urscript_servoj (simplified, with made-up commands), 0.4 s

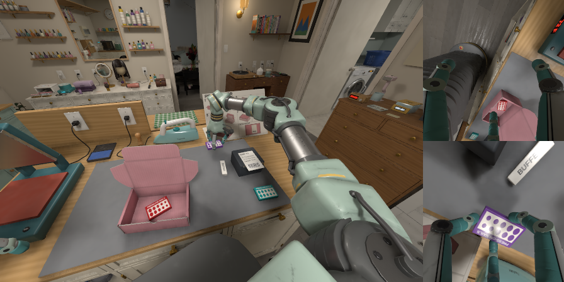R joints 96 40 -106 60 -110 98 92, 612 -369 937, 0 0 -100, 23 97 0, 60, tips 0 -37 146, 34 19 146, -34 19 146. L joints 145 60 -124 130 -94 106 67, 333 291 1108, 0 0 -100, 77 64 0, 142, tips 0 82 147, 71 -41 147, -71 -41 147. Torso joints 363. Base. Head -30 37. Camera 102 -43 1412, 69 -40 -61, -50 -87 0
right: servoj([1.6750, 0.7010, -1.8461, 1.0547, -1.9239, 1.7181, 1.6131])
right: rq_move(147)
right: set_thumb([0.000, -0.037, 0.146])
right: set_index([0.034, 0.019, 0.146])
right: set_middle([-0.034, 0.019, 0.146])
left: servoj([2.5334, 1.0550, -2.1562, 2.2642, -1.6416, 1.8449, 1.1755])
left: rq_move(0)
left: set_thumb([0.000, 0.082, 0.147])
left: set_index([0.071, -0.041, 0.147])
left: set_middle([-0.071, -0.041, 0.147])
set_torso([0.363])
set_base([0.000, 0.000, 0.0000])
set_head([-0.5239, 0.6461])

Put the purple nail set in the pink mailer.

right: servoj([1.8272, 0.9193, -1.8484, 1.6308, -1.9872, 1.7993, 1.8017])
right: rq_move(174)
right: set_thumb([0.000, -0.031, 0.145])
right: set_index([0.022, 0.016, 0.143])
right: set_middle([-0.022, 0.016, 0.143])
left: set_index([0.071, -0.041, 0.146])
set_base([0.000, 0.000, -0.0002])
